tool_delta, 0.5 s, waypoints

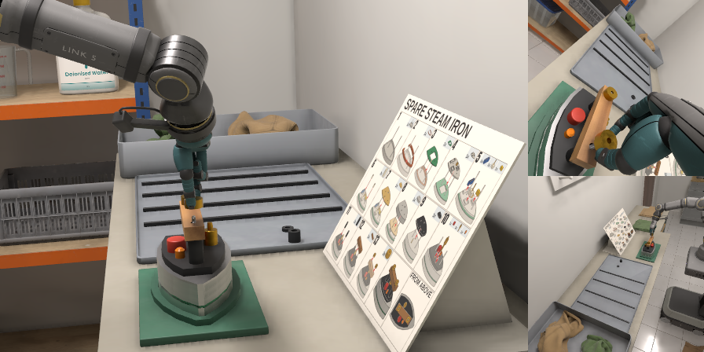R -108 295 1093, 0 100 0, 11 0 99, 12, tips 14 22 104, 13 56 105, 5 38 53. Base. Camera 467, -1 24 97, 100 4 0

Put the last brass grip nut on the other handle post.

R501501509499499501488t500508498i501492498m500500500
